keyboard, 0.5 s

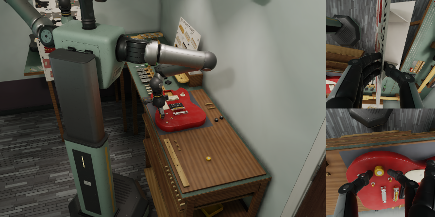R 12 1042 1383, 14 99 9, -27 -5 96, 32, tips 0 -27 145, 23 99 132, 0 23 147, -23 99 132. L -600 721 1793, -3 100 7, -42 -8 91, 0, tips 0 9 144, 23 -6 146, 0 -6 146, -23 -6 146. Base. Camera 1122, 1 59 81, 100 -2 0

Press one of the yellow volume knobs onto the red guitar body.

R> a5 r13 w20 j9 x1 index 0 2 -3
